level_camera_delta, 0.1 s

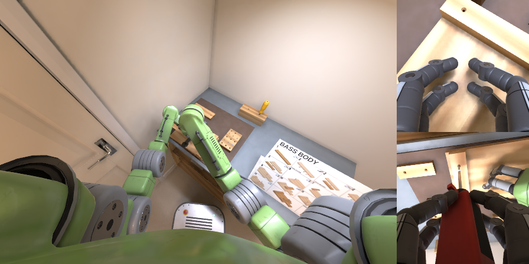R 16 590 342, 15 96 23, -72 -5 69, 13, tips 19 -13 145, 18 15 145, -18 26 146, -18 -22 146. L -7 742 456, 56 82 -5, -10 0 -100, 12, tips 18 14 146, 18 -14 146, -18 -14 146, -18 14 146. Base. Camera 795, 0 84 55, 100 0 0

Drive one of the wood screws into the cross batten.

R501505500500500500487t497525486i503460473m503455475r503545472 L501504500500500500499i500500500m500500500r500500500 B500500500
